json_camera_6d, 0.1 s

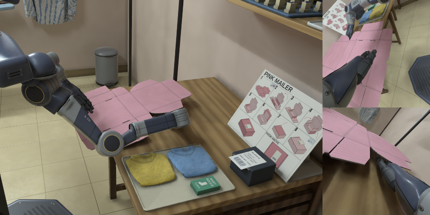R 32 108 1540, -8 71 70, -10 -71 70, 27, tips 55 104 74, 26 140 101, 4 153 102, -17 145 98, -40 121 88. L -421 9 1549, -13 85 51, -93 -28 24, 30, tips 56 -104 74, 27 -143 96, 5 -154 102, -18 -145 97, -39 -121 88. Base. Camera 1596, 5 -87 -49
{"right": {"position": [0.032, 0.108, 1.540], "rotation": [-0.992, 0.009, -0.129, -0.097, -0.709, 0.698], "gripper": 0.027, "thumb": [0.055, 0.104, 0.074], "index": [0.026, 0.140, 0.101], "middle": [0.004, 0.153, 0.102], "ring": [-0.017, 0.145, 0.098], "little": [-0.040, 0.121, 0.088]}, "left": {"position": [-0.421, 0.009, 1.549], "rotation": [-0.350, 0.443, -0.825, -0.928, -0.284, 0.241], "gripper": 0.030, "thumb": [0.056, -0.104, 0.074], "index": [0.027, -0.143, 0.096], "middle": [0.005, -0.154, 0.102], "ring": [-0.018, -0.145, 0.097], "little": [-0.039, -0.121, 0.088]}, "base": [0.000, 0.000, 0.000]}

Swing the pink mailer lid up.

{"right": {"position": [0.033, 0.108, 1.539], "rotation": [-0.992, 0.009, -0.129, -0.097, -0.710, 0.698], "gripper": 0.027, "thumb": [0.055, 0.105, 0.075], "index": [0.027, 0.143, 0.097], "middle": [0.004, 0.152, 0.104], "ring": [-0.017, 0.145, 0.098], "little": [-0.039, 0.121, 0.088]}, "left": {"position": [-0.371, 0.027, 1.539], "rotation": [-0.300, 0.452, -0.840, -0.954, -0.160, 0.254], "gripper": 0.030, "thumb": [0.055, -0.104, 0.075], "index": [0.027, -0.144, 0.096], "middle": [0.005, -0.155, 0.101], "ring": [-0.017, -0.145, 0.098], "little": [-0.040, -0.123, 0.085]}, "base": [0.000, 0.000, 0.000]}
